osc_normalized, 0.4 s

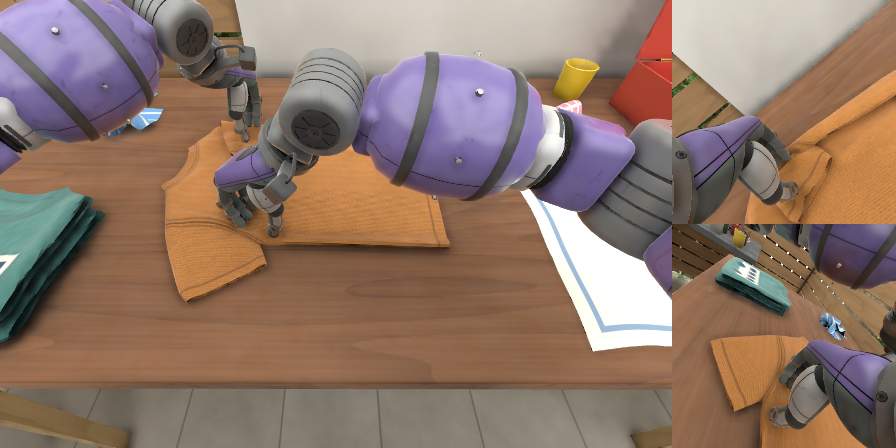R 503 111 16, 0 0 -100, 42 91 0, 36, tips 15 21 124, 21 73 125, 4 72 125, -13 73 122. L 710 154 41, 0 0 -100, -99 14 0, 32, tips 15 -23 124, 21 -70 125, 4 -70 125, -13 -71 122. Base. Head 0 49. Camera 209 0 350, 66 0 -75, 0 -100 0

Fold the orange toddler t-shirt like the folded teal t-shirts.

[0.000, 0.000, 0.000, 0.000, 0.000, 0.000, 0.22, 0.000, 0.000, 0.000, 0.000, 0.000, 0.000, 0.000, 0.000, 0.000, 0.000, 0.000, 0.000, -0.069, -0.019, 0.001, 0.002, 0.006, -0.087, 0.33, 0.000, 0.000, 0.000, 0.000, 0.000, 0.000, 0.000, 0.000, 0.000, 0.000, 0.000, 0.000, 0.000, 0.000, 0.000, 0.000, 0.000]
